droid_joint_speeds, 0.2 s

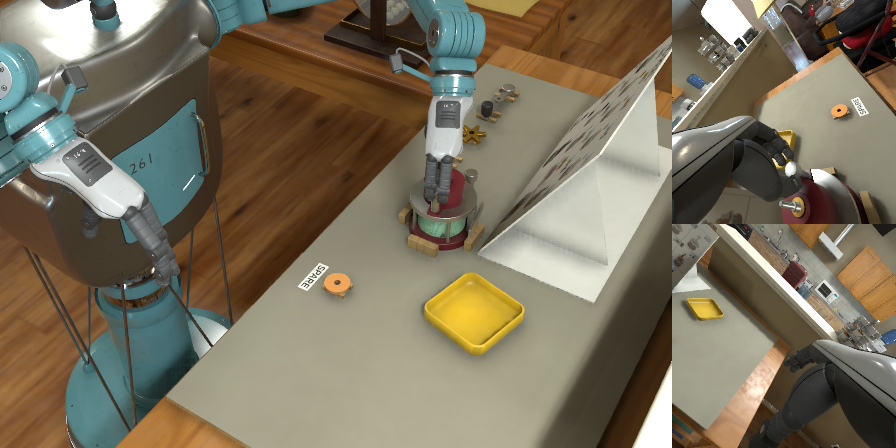R joints 141 69 -83 118 -85 98 -130, 433 -305 316, 0 0 -100, 100 0 0, 96, tips 15 -12 123, 21 106 124, 4 106 125. L joints 114 45 -96 90 111 -57 -20, 576 156 137, 0 0 -100, -47 88 0, 24, tips 15 -27 124, 24 -66 125, 7 -66 125. Torso joints 222. Base. Camera 993 -702 944, -42 60 -68, 83 55 -3

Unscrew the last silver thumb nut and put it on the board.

[-0.02, 0.00, -0.01, 0.00, -0.02, -0.02, 0.00, 0.00, 0.000, 0.000, 0.000, 0.000, 0.000, 0.000, 0.000, 0.000, 0.000, -0.58, -0.59, 0.80, -1.29, 0.69, -1.43, -2.50, 0.75, 0.000, 0.000, 0.000, 0.000, 0.000, 0.000, 0.000, 0.000, 0.000, 0.005, 0.000, 0.000, 0.00]
